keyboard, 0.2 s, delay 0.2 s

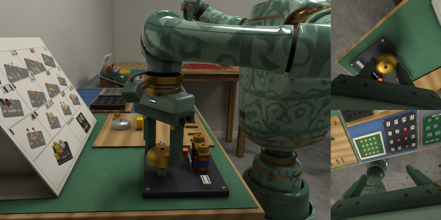R 91 -37 1145, 0 100 0, -6 0 100, 110. L -3 213 456, -1 100 1, -69 -1 73, 57. Base. Camera 266, 0 27 96, 100 -1 0

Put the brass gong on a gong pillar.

L> f7 w1 x5
